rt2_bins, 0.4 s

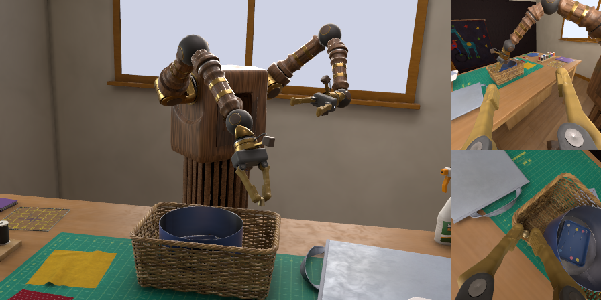R 683 -344 1029, 62 -11 -78, -19 -98 -1, 12. L 416 84 1191, 9 -99 -7, -98 -10 18, 100. Camera 1472 -1055 1414, -77 58 -25, 59 80 3

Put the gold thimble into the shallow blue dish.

0 125 55 130 130 129 106 234 128 128 128 128 128 128 0
